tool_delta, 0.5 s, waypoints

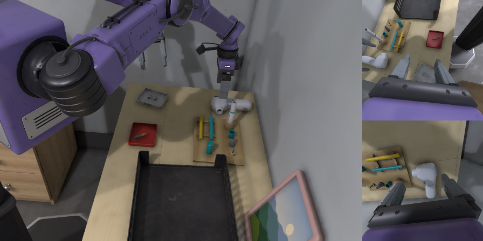R 190 648 924, 2 100 -7, 2 7 100, 94. L -52 572 927, 19 75 -63, -97 22 -3, 62. Base. Camera 1517, 5 66 75, 100 -7 0

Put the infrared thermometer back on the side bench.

R500499488500500500500 L500500500 B500500500
